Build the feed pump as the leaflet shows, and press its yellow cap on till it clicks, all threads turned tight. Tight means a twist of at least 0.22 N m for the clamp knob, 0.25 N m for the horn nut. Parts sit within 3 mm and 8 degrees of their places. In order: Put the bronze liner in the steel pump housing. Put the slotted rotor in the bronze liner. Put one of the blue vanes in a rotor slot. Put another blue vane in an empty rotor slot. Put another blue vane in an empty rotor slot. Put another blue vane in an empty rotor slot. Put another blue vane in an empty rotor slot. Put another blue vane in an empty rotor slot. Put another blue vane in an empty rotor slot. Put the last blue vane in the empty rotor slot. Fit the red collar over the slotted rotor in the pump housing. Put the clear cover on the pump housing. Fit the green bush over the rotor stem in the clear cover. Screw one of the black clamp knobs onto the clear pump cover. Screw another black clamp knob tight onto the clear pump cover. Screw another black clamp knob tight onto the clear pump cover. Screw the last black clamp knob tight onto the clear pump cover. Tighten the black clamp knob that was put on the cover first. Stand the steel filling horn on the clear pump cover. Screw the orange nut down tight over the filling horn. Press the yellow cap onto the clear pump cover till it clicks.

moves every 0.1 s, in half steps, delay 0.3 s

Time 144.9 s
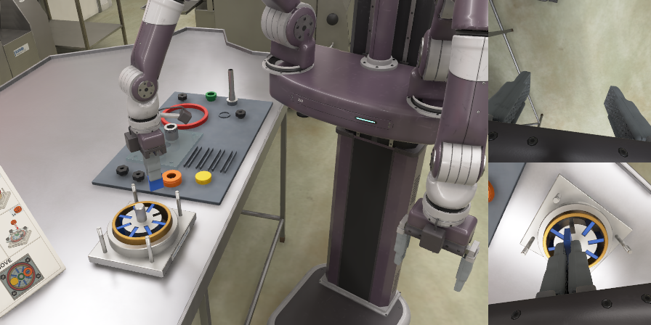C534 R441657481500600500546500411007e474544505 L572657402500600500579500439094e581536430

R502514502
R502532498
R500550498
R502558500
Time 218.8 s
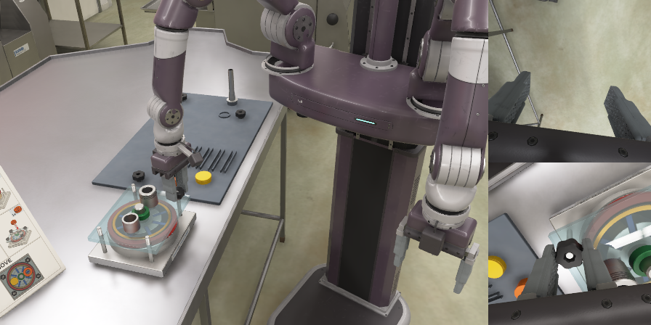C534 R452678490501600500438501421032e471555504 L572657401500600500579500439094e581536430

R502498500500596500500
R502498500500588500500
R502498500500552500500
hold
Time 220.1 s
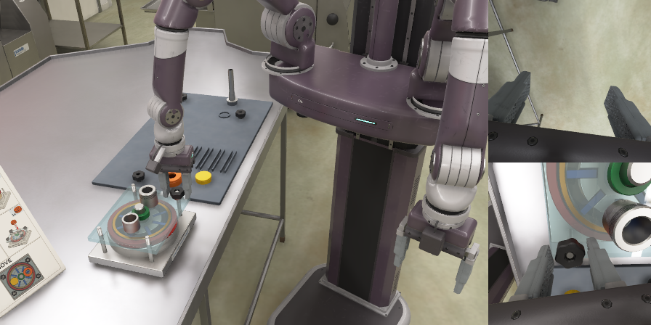C534 R452678490501600500401501514043e471555504 L572657401500600500579500439094e581536430

R486444530500482500500
R476458547500472500500
R468486558500466500500
R465506566500464500500
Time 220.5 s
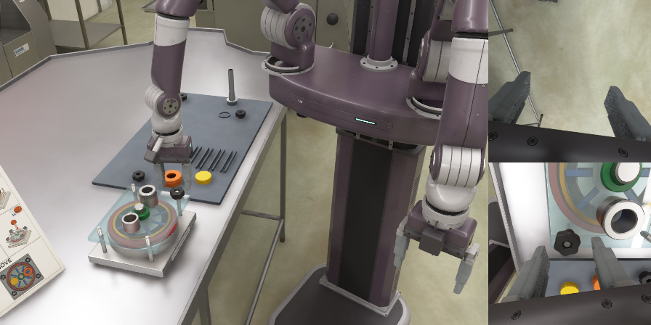C534 R451670492501600500401500510054e472549506 L572657401500600501579500439094e581536430

R464512572502462500500
R467512584502462500500
R470512595500464500500
R475512604500468502500
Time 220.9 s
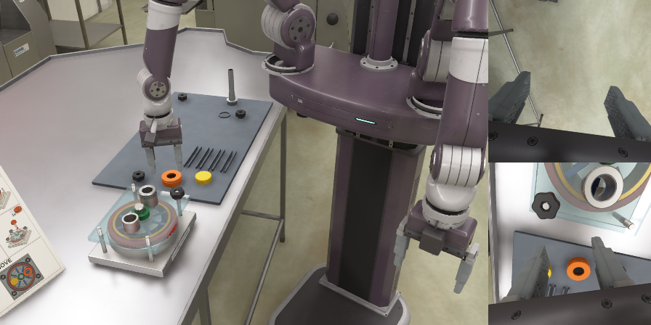C534 R444668505501600500401501485054e470546515 L572657401500600501579500439094e581536430

R482512609502474502500
R490510612502478500500
R498510611502480500500
R506510612502482500500
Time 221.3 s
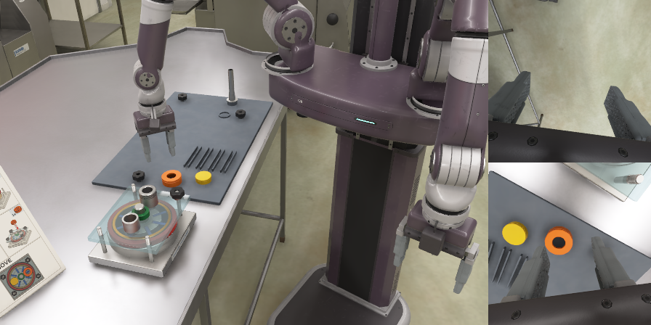C534 R437670525501600499408500460054e464548528 L572657402500600501579500439094e581536430

R512510610502486500500
R518508609502486502500
R526508608502486500500
R535510605502486500500
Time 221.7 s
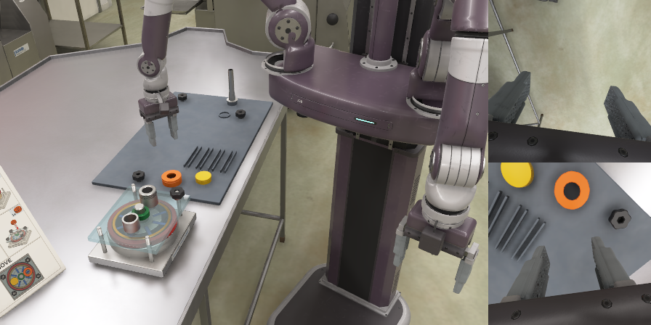C534 R437673549501600499415500447054e462550545 L572657402500600501579500439094e581536430

R541510602502486500500
R549510601502486500500
R554510598504486501500
R560510595504484499500
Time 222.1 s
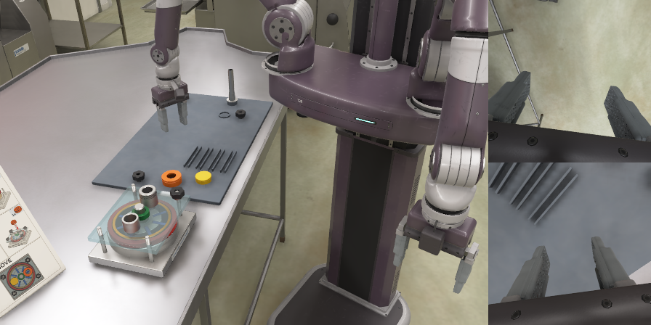C534 R443675572500600499421499439054e464552561 L572657402500600500579500439094e581537430

R565510591502482498500
R572510586502478500500
R577510578502474500500
R580512569502468498500
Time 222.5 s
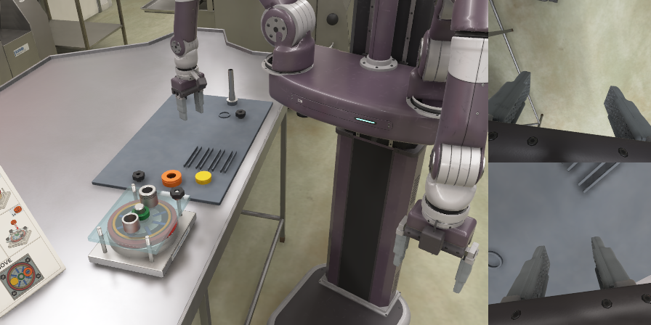C534 R454677592500600499429500430054e472554577 L572657402500600500579500439094e581537430

R579512561502464498500
R574512552502464498500
R571512545502464498500
R566512539500464498500
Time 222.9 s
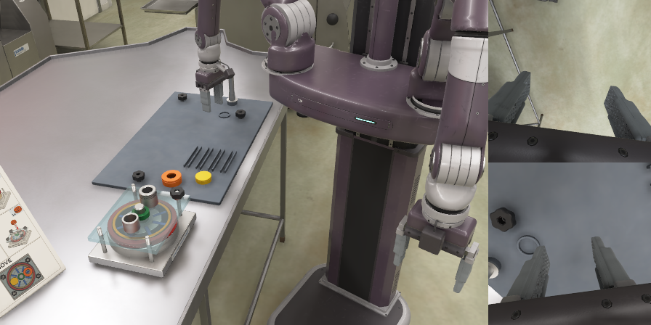C534 R470680609500600499446499416054e483556590 L572657402500600500579500439094e581537430

R560510534500464500500
R551508527502470500500
R536506517502478498500
R521504509502488498500
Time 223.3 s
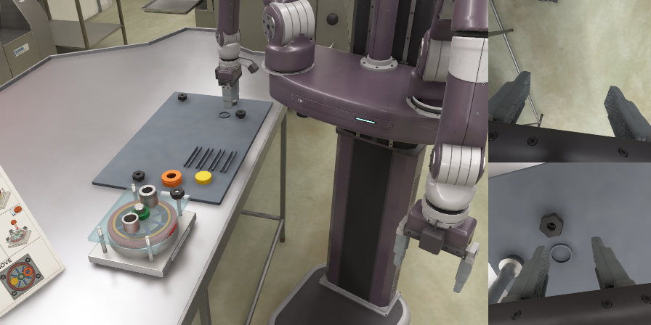C534 R485682618500600499470499404054e493558598 L572657402500600500579500439094e581537430

hold
hold
hold
R500498500500500500500
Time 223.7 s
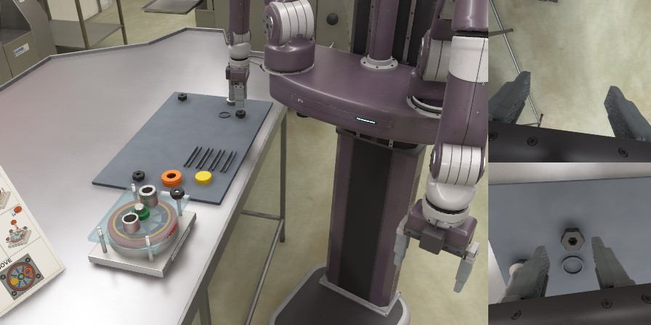C534 R491684622500600500484500401054e499560601 L572657402500600500579500439094e581537430

R500502498500500500496
R499512496
R497524496
R495536495
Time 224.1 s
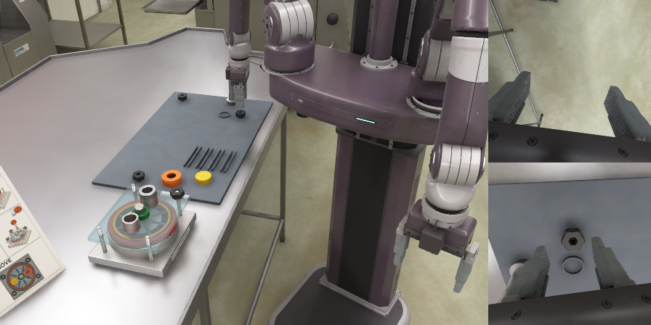C534 R491684622500600500484500401054e499560601 L572657402500600500579500439094e581536430

R496540498
R498536498
R500526498500500500497
hold
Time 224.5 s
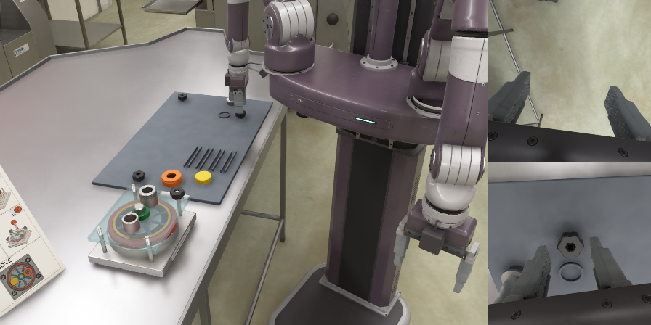C534 R490690621500600500484500401050e498565603 L572657402500600500579500439094e581536430

R502500500
hold
R500500498500500500460
R500500498500500500460
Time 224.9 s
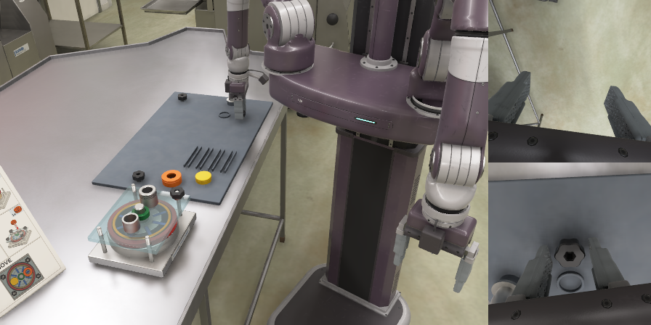C534 R490695621500600500484500401047e497570604 L572657402500600500579500439094e581536430

R500500498500500500490
R500500498500500500490
R500500498500500500490
hold
hold
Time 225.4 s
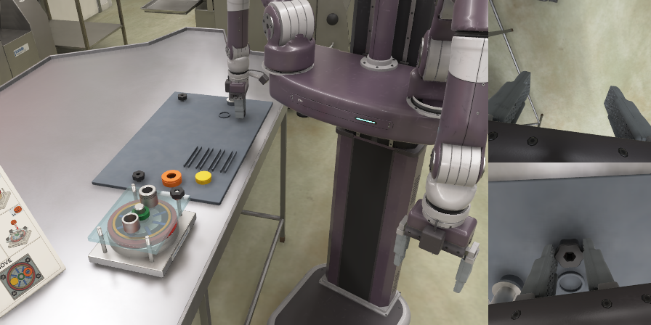C534 R490695621500600500484500401035e497570604 L572657402500600500579500439094e581536430

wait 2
R498480498500498500500
R491464495500494500500
R468462484500484500500
R446468469500472500500
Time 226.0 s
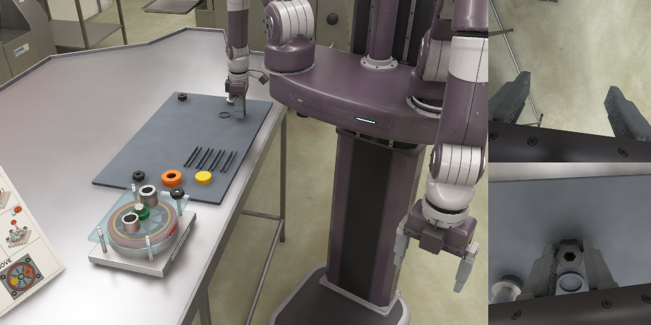C534 R490694621500600500484500401035e497570604 L572657402500600500579500439094e581537430

R432476461500466500500
R429480457498464502500
R429482455498462502500
R429482453500462502500
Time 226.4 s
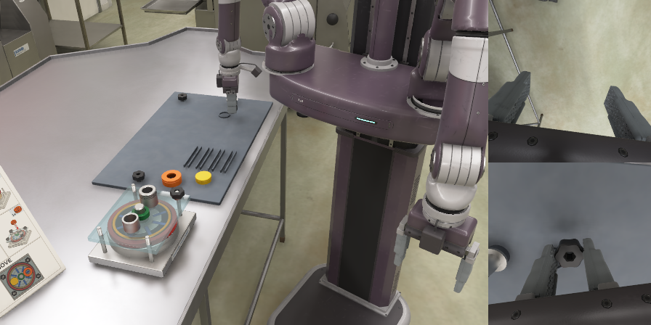C534 R482687616501600500500500400035e492563600 L572657402500600500579500439094e581536430

R432482449500464502500
R432482447498464500500
R435484443498462500500
R437484437500462502500
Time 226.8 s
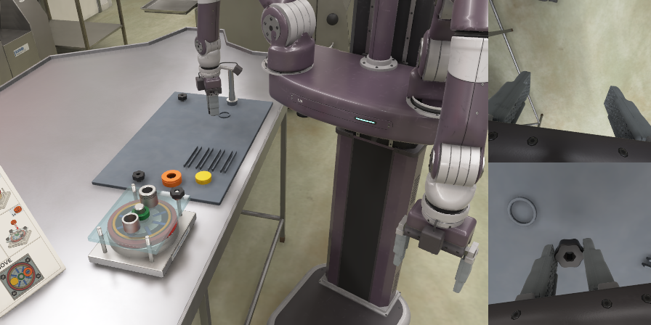C534 R466683606500600500527500404035e481560591 L572657402500600500579500439094e581536430

R442484432500462502500
R447484429498462502500
R453484423498462502500
R458484420498464500500
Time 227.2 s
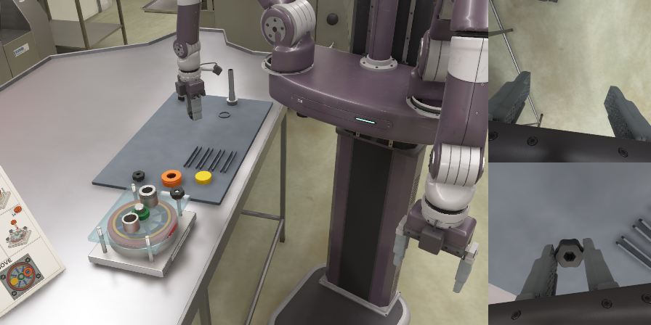C534 R452680593501600501553500415035e472557580 L572657402500600500579500439094e581536430

R460484418500462500500
R464484417500462502500
R471484414498464502500
R477484412498464500500
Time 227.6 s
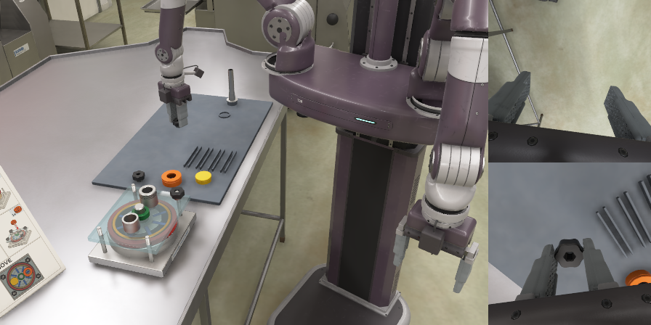C534 R442677577501600500574500433035e465555568 L572657402500600500579500439094e581536430

R481482413498462500500
R485482413498462500500
R489484412498462500500
R493484410498462502500
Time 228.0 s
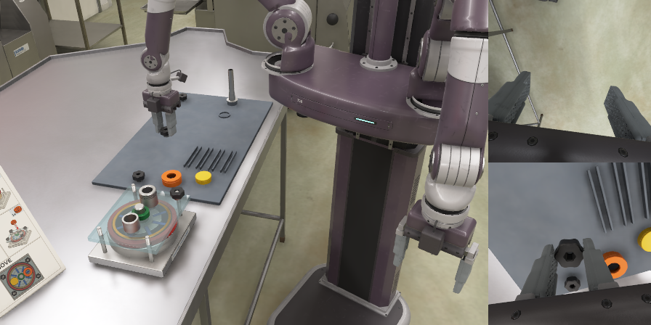C534 R436674558501600501590500456035e462552554 L572657402500600500579500439094e581536430

R499482413498462502500
R503480414498464500500
R507480416498464500500
R507480414498462500500
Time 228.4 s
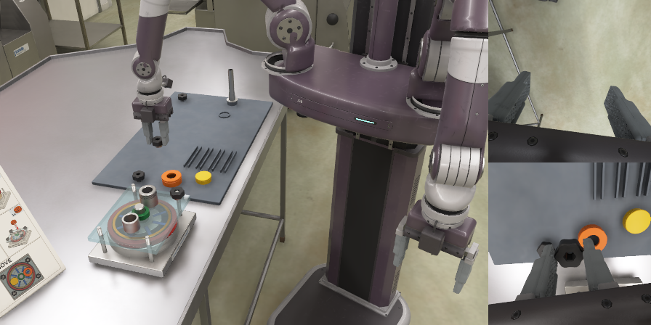C534 R434670539500600501599500484035e461549541 L572657401500600500579500439094e581536430

R501480413498462500500
R491478412498462500500
R482478409498464500500
R472476404498464500500
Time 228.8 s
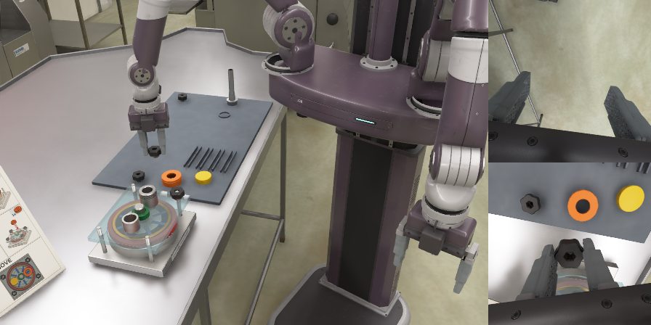C534 R435666520500600501599500512035e464547528 L572657402500600500579500439094e581536430

R466476403498464500500
R462474402498466500500
R460474402498470500500
R458474402498470500500
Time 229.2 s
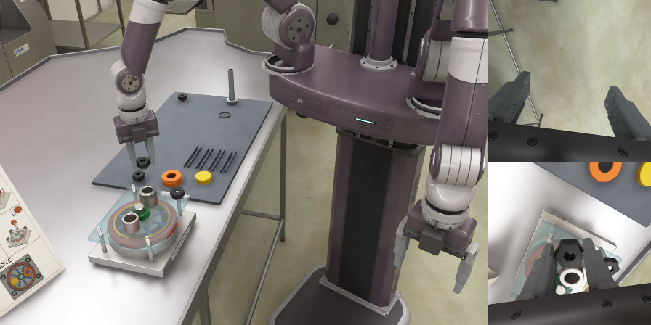C534 R430662500500600501592499538035e466547517 L572657401500600500579500439094e581536430

R458476404498472502500
R458480406498474502500
R459502414498478502500
R461524428498482502500
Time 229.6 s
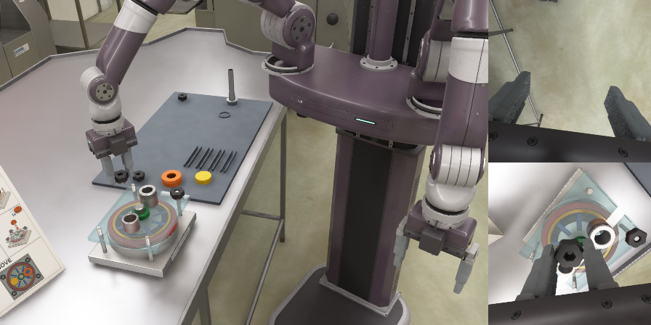C534 R421657479501600501581499559035e465552506 L572657401500600500579500439094e581536430

R471536456
R482534480
R493520495
hold
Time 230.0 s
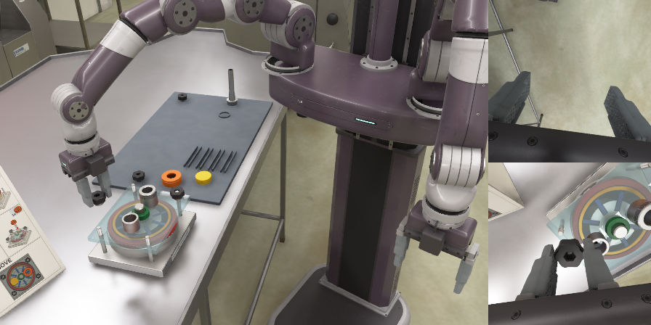C534 R412659461501600501571499571035e462565497 L572657401500600500579500439094e581536430

R502498502500500500500
hold
hold
R502500502
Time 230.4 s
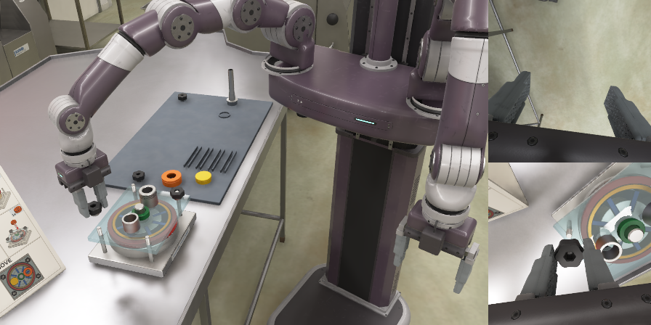C534 R411662460500600500571500571035e460571495 L572657402500600500579500439094e581536430

hold
R502508502
R500524500
R500536500
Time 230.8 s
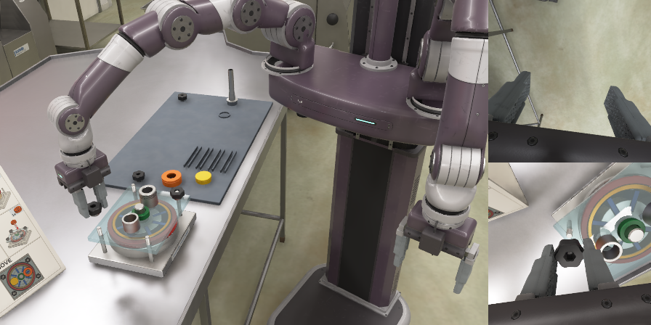C534 R411663460500600501571499571035e460572495 L572657401500600500579500439094e581536430

R500538500
R502528500
hold
hold
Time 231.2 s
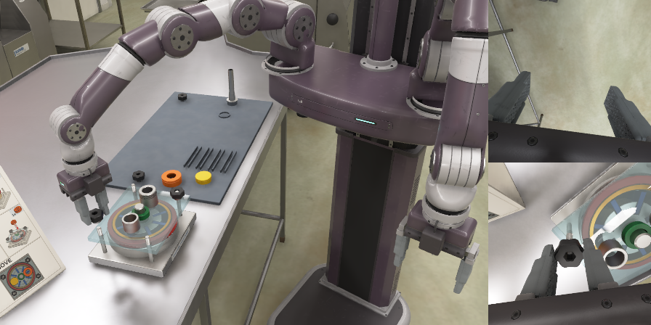C534 R410669460501600501571499571035e459576495 L572657401500600500579500439094e581536430

hold
R502498502
hold
R500500502
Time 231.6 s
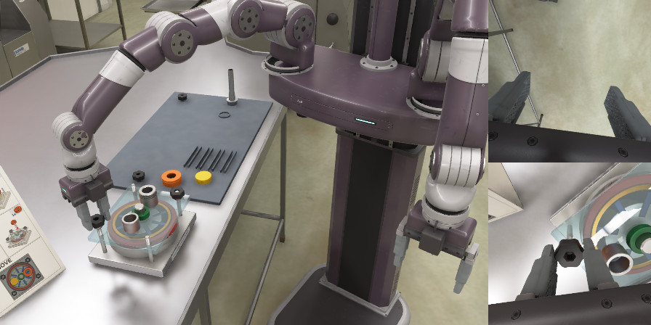C534 R410671460500600500571500571035e459579494 L572657401500600500579500439094e581536430

R502502502
R502504502
R502506502
R502508502
R502510502
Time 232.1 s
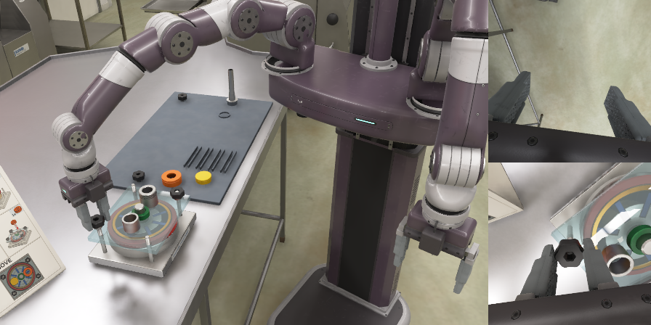C534 R410672460500600500571499571035e459579494 L572657401500600500579500439094e581536430

R502510500
R502510500
R502508502
R500506502
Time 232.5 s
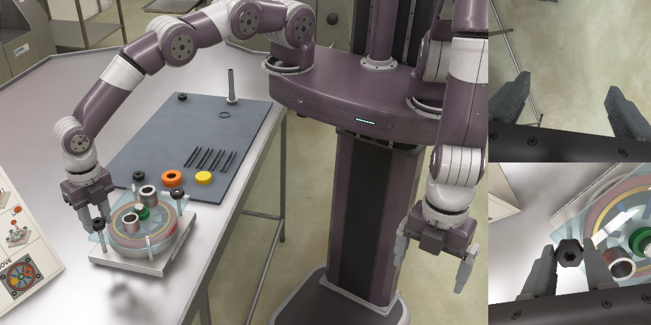C534 R410674460500600500571499571035e459581494 L572657401500600500579500439094e581536430

hold
R500502502
hold
hold
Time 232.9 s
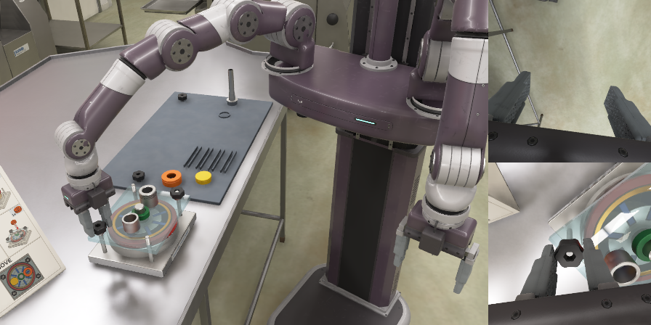C534 R410676460500600500571499571035e459583494 L572657401500600500579500439094e581536430

R502502502500542500500
R502502502498584500500
R502502502498600500500
R502502502500602500500
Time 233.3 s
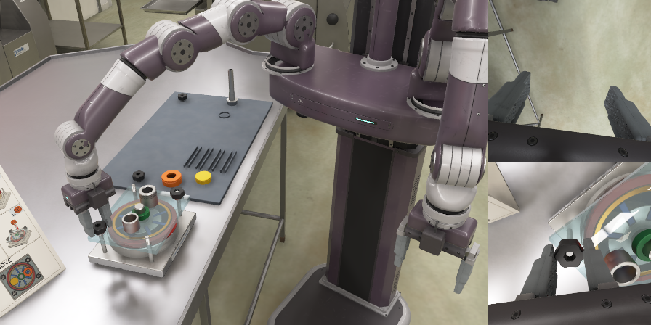C534 R410676460500600500574499568035e459583494 L572657401500600500579500439094e581536430

R502502502500602500500
R502502502500604500500
R502502502500602500500
R502502502500602500500
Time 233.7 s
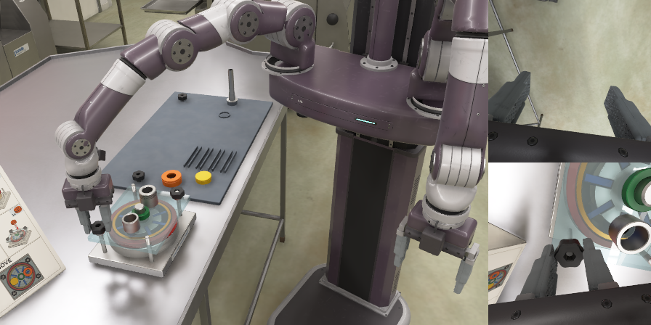C534 R411676460500600500600500500035e459583494 L572657401500600500579500439094e581536430

R502502502500602500500
R502502502500604500500
R502502502500602500500
R502502502500602500500
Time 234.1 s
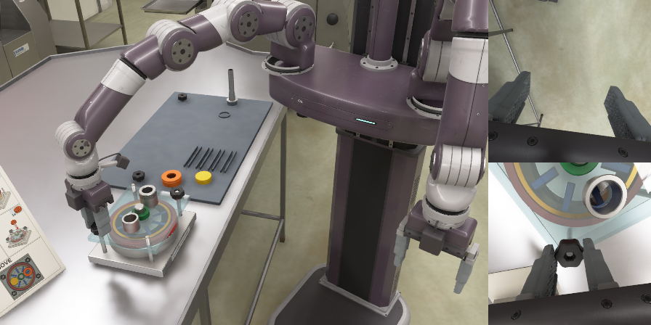C534 R411676460500600500572500431035e459583494 L572657401500600500579500439094e581536430

R502502502500604500500
R502502502500602500500
R502502502500602500500
R502502502500602500500
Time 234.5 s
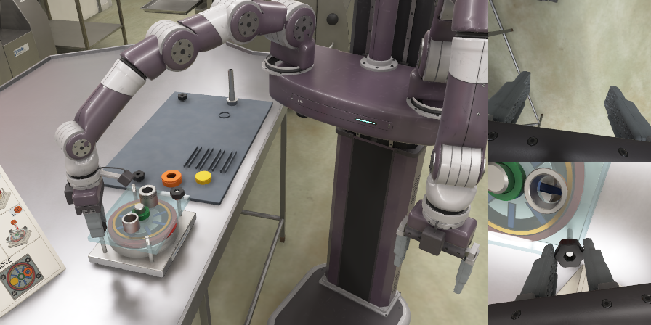C534 R411676460500600500504500400035e459583494 L572657401500600500579500439094e581536430

R502502502500602500500
R502502502500602500500
R502502502500602500500
R502502502500602500500
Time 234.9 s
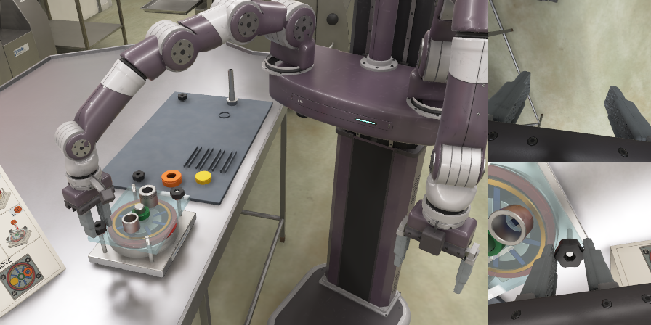C534 R411677460500600501433501425035e459583494 L572657401500600500579500439094e581536430

R502502502500602500500
R502502502500602500500
R502502502500602500500
R502502502500596500500
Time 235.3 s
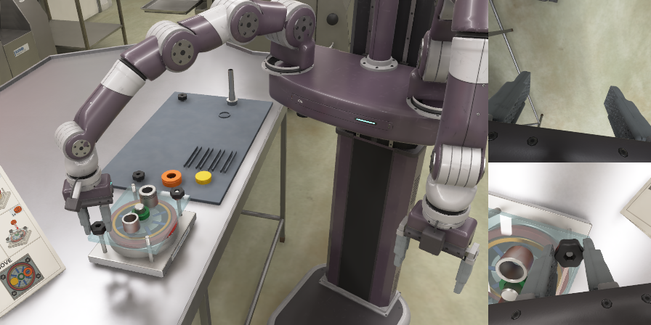C534 R411677460501600501400501492035e459584494 L572657401500600500579500439094e581536430

R502502502500560500500
R502502502500522500500
hold
hold
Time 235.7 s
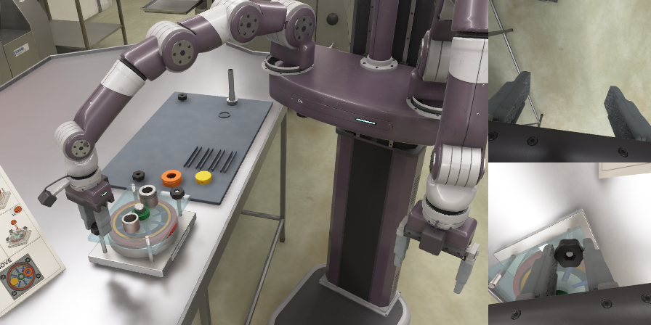C534 R410677460501600500419500559035e459584494 L572657401500600500579500439094e581536430

R502498502
hold
hold
hold
R502498502500500500510
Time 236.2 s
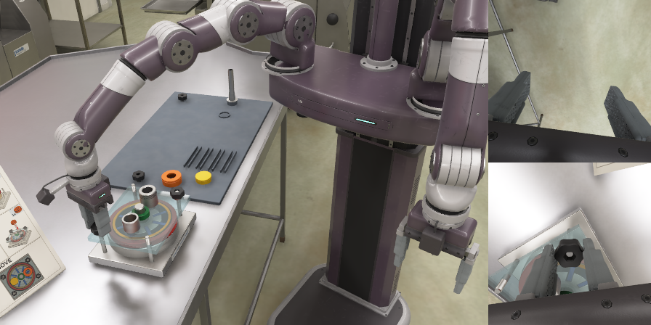C534 R410677460501600500421500562035e459584494 L572657401500600500579500439094e581536430

R502498502500500500509
hold
hold
R502498500500484500500
R502500500500444500500
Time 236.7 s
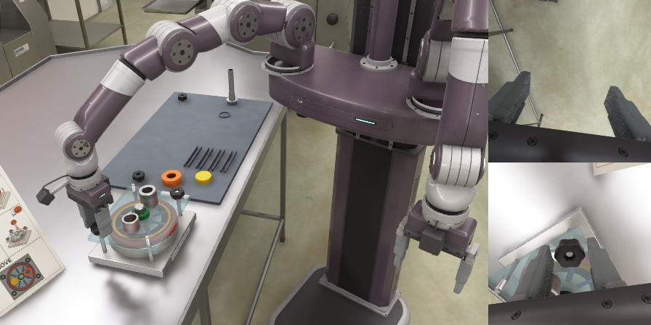C534 R410677460501600500421500562044e459583494 L572657401500600500579500439094e581536430

R504500502500410500500
R504500502500398500500
R502498502500396500500
R502498502500396500500
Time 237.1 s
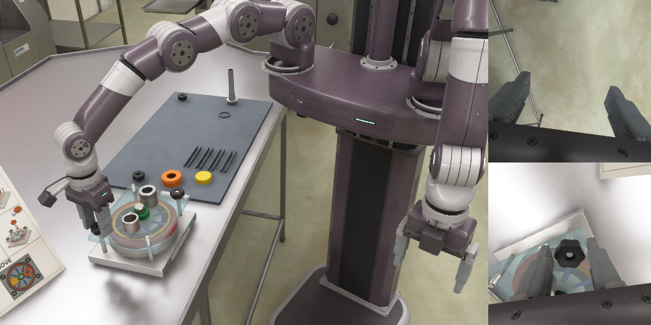C534 R410677459501600501411500546044e459584494 L572657401500600500579500439094e581536430

R502498502498398500500
R502498502498398500500
R502498502500396500500
R502498502500396500500
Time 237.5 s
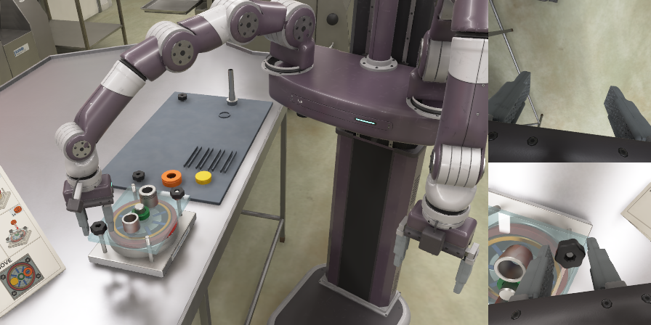C534 R411677460500600501405501470044e459583494 L572657401500600500579500439094e581536430

R502498500500396500500
R502498502500398500500
R502498502500396500500
R502498502500396500500
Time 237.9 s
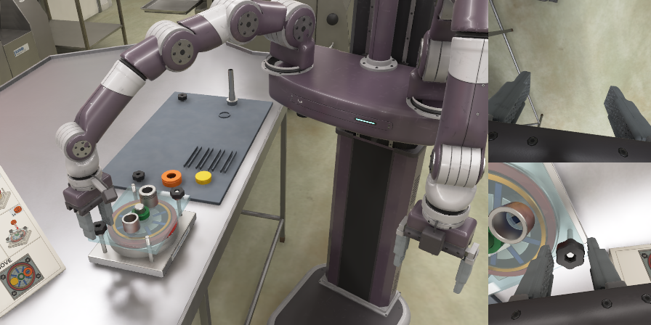C534 R411677460500600500454500411044e459583494 L572657401500600500579500439094e581536430

R502498502500396500500
R502498502500396500500
R502498500500396500500
R502498500500396502500
